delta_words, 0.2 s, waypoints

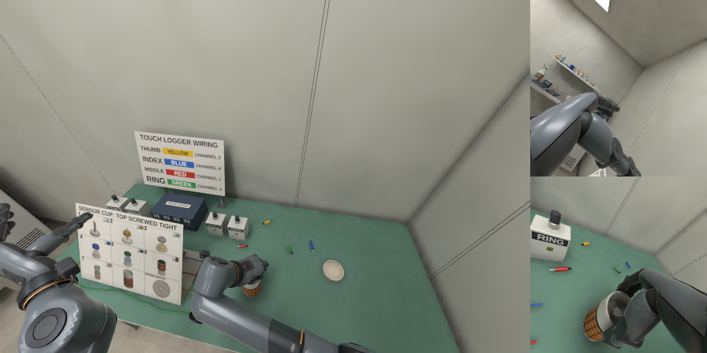R -50 677 277, 0 100 0, 80 -1 60, 58, tips 16 8 123, 27 82 125, 6 83 125, -14 43 57. L -433 308 240, -25 3 97, 90 38 22, 96, tips 17 13 122, 29 -106 123, 6 -107 125, -18 -107 121. Base. Camera 777, 0 65 76, 100 0 0

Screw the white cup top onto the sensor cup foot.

R right 0 tipaway 0 open 4t500497500i500502500m500503500r500500500 L right 0 B500500500
